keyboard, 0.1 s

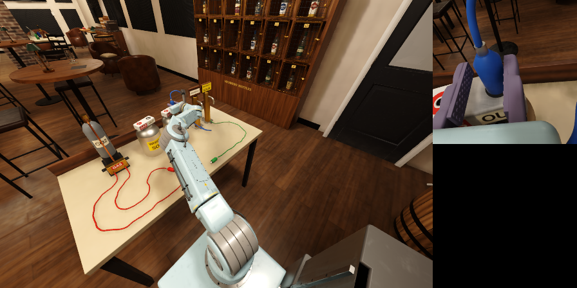R -274 451 907, -77 0 64, 64 0 77, 34. Base. Camera 1469, 0 67 75, 100 0 0

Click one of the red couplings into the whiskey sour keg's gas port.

> d5 s4
